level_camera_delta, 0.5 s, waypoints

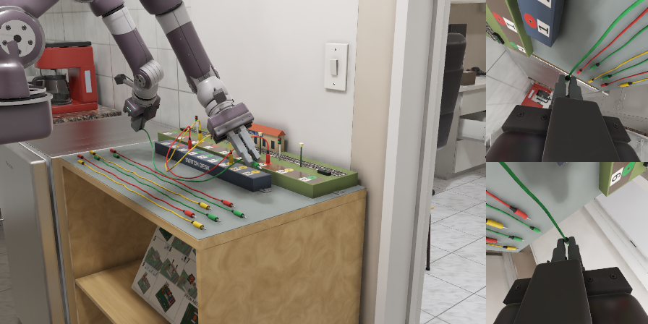R 17 298 1098, 50 73 -47, 86 -33 39, 9. L -321 306 1519, -30 74 61, -68 29 -68, 10. Base. Camera 408, 0 27 96, 100 1 0

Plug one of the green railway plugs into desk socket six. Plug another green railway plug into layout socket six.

R540450530555547471491 L580440440503478430490 B500500500
